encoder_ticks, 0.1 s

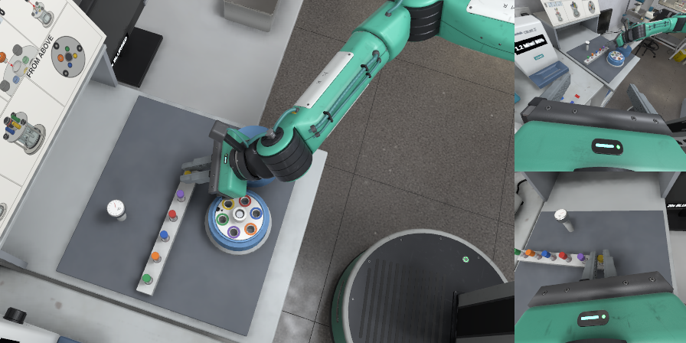R joints 70 24 -84 89 25 -63 -111, 757 -42 61, 76 11 -64, 15 -99 1, 12. L joints 21 53 15 101 -73 87 -43, 560 427 268, 43 -80 -43, -88 -47 0, 110. Torso joints 691. Camera 629 253 909, 1 -36 -93, -97 -21 7
2840,2319,1087,3062,2331,1334,790,12,2287,2646,2221,3193,1217,3039,1555,110,691

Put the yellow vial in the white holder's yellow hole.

2841,2319,1087,3062,2332,1334,790,9,2287,2646,2221,3193,1217,3039,1555,110,691
